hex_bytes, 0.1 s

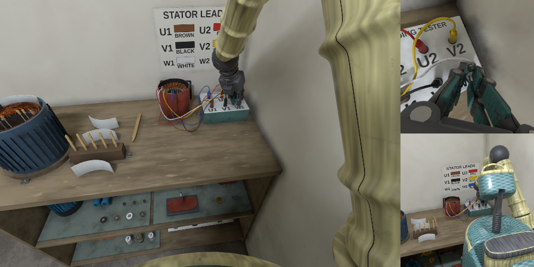R 157 440 686, 33 88 33, 85 -13 -52, 12. Camera 548, 0 68 73, 100 0 0

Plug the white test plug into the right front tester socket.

7E680082B800800800FFF
